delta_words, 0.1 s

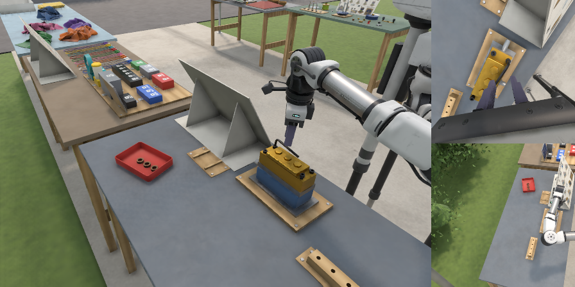R 210 459 675, -4 100 3, 24 -2 97, 32. Base. Camera 639, 0 58 82, 100 0 0

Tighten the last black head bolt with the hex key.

R left 12 away 12 tipaway 1 cw 22 tipleft 2
